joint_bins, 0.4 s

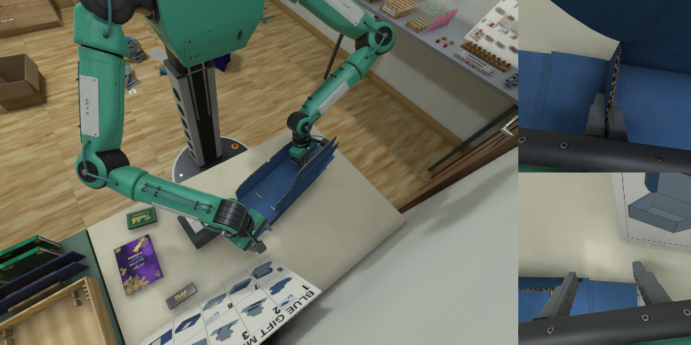R joints 30 33 -43 89 50 -64 20, 630 -181 851, 31 36 -88, 27 -92 -28, 70. L joints 68 34 -118 108 28 -66 109, 506 153 820, 44 6 -90, 14 -99 0, 2. Torso joints 774. Base. Camera 749 -365 1613, -36 37 -86, 61 79 9

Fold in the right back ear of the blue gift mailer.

117 131 120 154 98 124 158 162 128 128 128 128 128 128 128 0 128 128 128 128
